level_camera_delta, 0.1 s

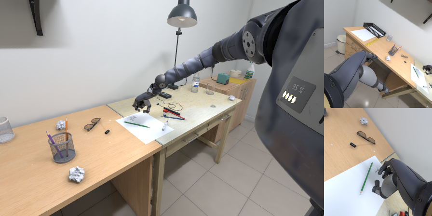R -88 421 811, 0 100 0, -93 0 37, 9, tips 17 30 106, 18 65 108, 6 43 74, -10 40 66, -22 39 60. L -44 285 137, -1 48 88, 100 -7 5, 96, tips 15 12 123, 21 -106 124, 4 -106 125, -13 -107 122, -28 -104 102. Camera 506, 3 43 90, 100 -6 0

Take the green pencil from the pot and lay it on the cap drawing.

R496505500500520500501t500499500i500500500m500500500r500500500l500500500 L500500500
